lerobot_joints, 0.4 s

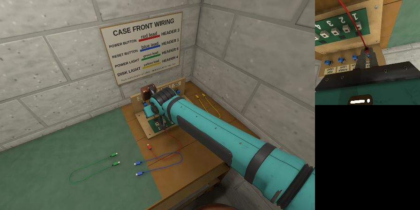R joints -24 -9 110 -6 43 10, 645 244 124, 55 17 -82, -30 95 0, 11. Camera 161 283 658, 70 -10 -71, -19 -98 -5
{"j1.pos": -24.0, "j2.pos": -8.5, "j3.pos": 110.2, "j4.pos": -5.7, "j5.pos": 43.1, "j6.pos": 9.5, "grip.pos": 10}

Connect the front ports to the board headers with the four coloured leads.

{"j1.pos": -23.2, "j2.pos": -2.6, "j3.pos": 107.4, "j4.pos": -6.7, "j5.pos": 38.9, "j6.pos": 10.8, "grip.pos": 0}
